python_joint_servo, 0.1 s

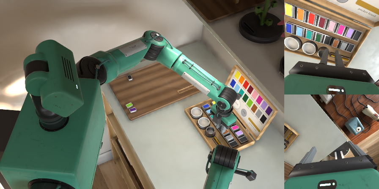R joints 62 9 -72 92 -118 103 -105, 539 50 239, 0 0 -100, 0 -100 0, 110. L joints 49 57 -72 84 69 -70 69, 571 434 63, 1 0 -100, 66 -75 0, 22. Torso joints 843. Camera 400 -592 1509, -11 63 -77, 99 12 -4
right.servo_j([1.090, 0.165, -1.252, 1.610, -2.051, 1.796, -1.829])
right.gripper.move(0.110)
left.servo_j([0.851, 0.997, -1.265, 1.473, 1.209, -1.220, 1.200])
left.gripper.move(0.022)
torso.move(0.843)

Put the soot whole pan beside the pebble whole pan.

right.servo_j([1.090, 0.164, -1.253, 1.605, -2.051, 1.794, -1.833])
left.servo_j([0.770, 1.121, -1.239, 1.568, 1.232, -1.165, 1.316])
